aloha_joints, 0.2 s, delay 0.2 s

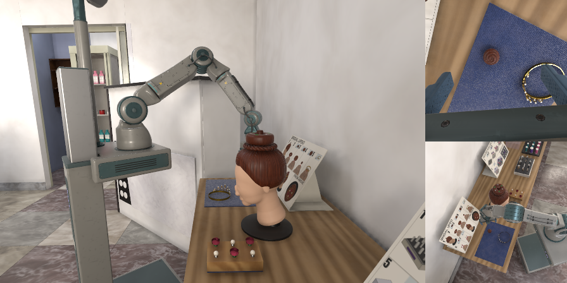R joints 11 51 -26 101 36 37 38, 511 -260 869, 0 1 -100, -99 11 0, 110. Torso joints 593. Camera -260 -1018 1183, 58 80 -18, 81 -59 -2
[0.191, 0.893, -0.460, 1.758, 0.629, 0.653, 0.659, 1.00, 0.593]

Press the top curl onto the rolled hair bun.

[0.216, 1.076, -0.361, 1.680, 0.712, 0.533, 0.653, 1.00, 0.594]
